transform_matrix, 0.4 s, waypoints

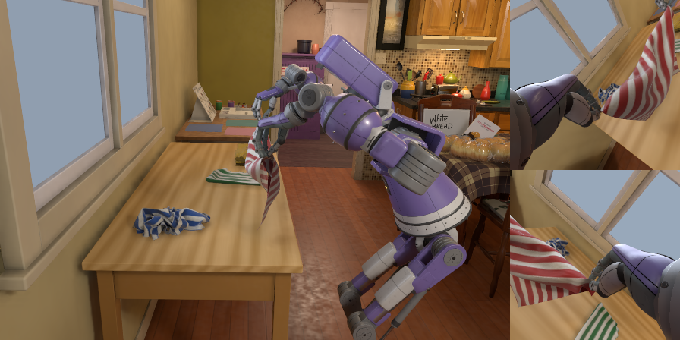R 471 -294 1139, 19 5 -98, 94 27 20, 0, tips 15 44 122, 22 57 125, 4 56 124, -13 53 122. L 465 250 1142, 17 -12 -98, -81 55 -21, 0, tips 15 -45 122, 21 -57 125, 4 -52 123, -13 -51 121. Base. Camera 517 1385 1450, -1 -95 -30, -100 1 2
right matrix: -0.277 0.942 0.189 0.471 0.961 0.272 0.052 -0.294 -0.002 0.196 -0.981 1.139; gripper: 0.000; thumb: 0.015 0.044 0.122; index: 0.022 0.057 0.125; middle: 0.004 0.056 0.124; ring: -0.013 0.053 0.122
left matrix: -0.564 -0.808 0.168 0.465 -0.826 0.552 -0.118 0.250 0.002 -0.205 -0.979 1.142; gripper: 0.000; thumb: 0.015 -0.045 0.122; index: 0.021 -0.057 0.125; middle: 0.004 -0.052 0.123; ring: -0.013 -0.051 0.121
base: 0.000 0.000 0.000

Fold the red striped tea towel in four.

right matrix: -0.282 0.933 0.223 0.494 0.960 0.273 0.068 -0.294 0.003 0.233 -0.972 1.138; thumb: 0.017 0.053 0.118; index: 0.021 0.049 0.122; middle: 0.004 0.055 0.123
left matrix: -0.575 -0.799 0.175 0.478 -0.818 0.561 -0.124 0.248 0.001 -0.215 -0.977 1.142; thumb: 0.017 -0.054 0.119; index: 0.020 -0.048 0.122; middle: 0.004 -0.052 0.124; ring: -0.013 -0.052 0.121
